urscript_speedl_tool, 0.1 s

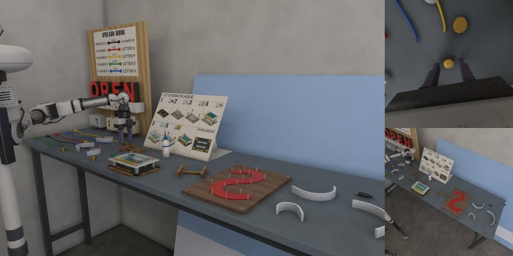R -359 380 1537, 0 100 0, 57 0 82, 44. Base. Camera 406, 0 21 98, 100 2 0

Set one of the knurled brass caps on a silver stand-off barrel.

speedl(in_tool([0.004, 0.001, 0.025, 0.00, 0.00, 0.00]), a=5)
rq_move(152)
set_base([0.000, 0.000, 0.00])
